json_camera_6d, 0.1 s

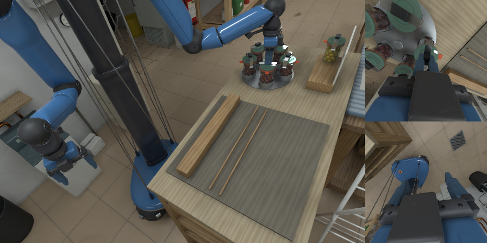R -354 174 734, 19 66 73, -84 49 -23, 94. L 379 -271 946, 19 66 73, -28 75 -61, 15. Base. Camera 719, -19 -66 -73
{"right": {"position": [-0.354, 0.174, 0.734], "rotation": [0.508, 0.568, -0.648, -0.841, 0.490, -0.231], "gripper": 0.094}, "left": {"position": [0.379, -0.271, 0.946], "rotation": [0.942, 0.084, -0.325, -0.276, 0.746, -0.606], "gripper": 0.015}, "base": [0.000, 0.000, 0.000]}

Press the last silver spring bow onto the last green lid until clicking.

{"right": {"position": [-0.354, 0.175, 0.735], "rotation": [0.508, 0.568, -0.648, -0.841, 0.490, -0.230], "gripper": 0.094}, "left": {"position": [0.379, -0.271, 0.946], "rotation": [0.943, 0.087, -0.321, -0.276, 0.745, -0.608], "gripper": 0.000}, "base": [0.000, 0.000, 0.000]}
